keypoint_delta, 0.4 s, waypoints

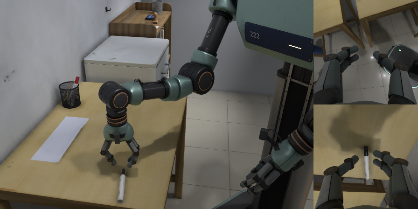R -113 631 770, 3 100 1, 100 -3 2, 34, tips 0 -26 145, 12 25 146, -12 25 147. L 239 556 597, -60 80 7, 39 21 90, 34, tips 0 26 145, 12 -25 147, -12 -25 146. Camera 690, 0 48 88, 100 0 0

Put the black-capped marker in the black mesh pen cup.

R501527499506501497494501498t500505499i500497500m500496499 L500500500500500500500500500t500500500i500500500m500500500
